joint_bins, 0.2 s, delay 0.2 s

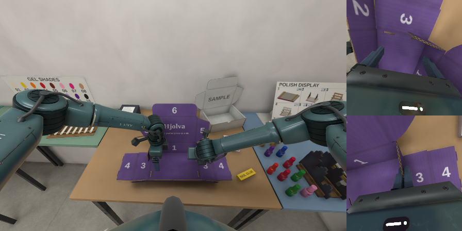R joints 83 26 -125 100 -138 55 -79, 485 -117 861, 46 -1 -89, -2 -100 0, 3. L joints 87 15 -121 81 -88 58 -25, 469 67 876, 0 0 -100, 100 -2 0, 102. Torso joints 492. Base. Head 0 40. Camera 110 1 1430, 77 0 -64, 0 -100 0

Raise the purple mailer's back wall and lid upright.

128 129 128 129 127 128 128 11 138 141 118 168 99 123 175 243 128 128 128 128 128 128
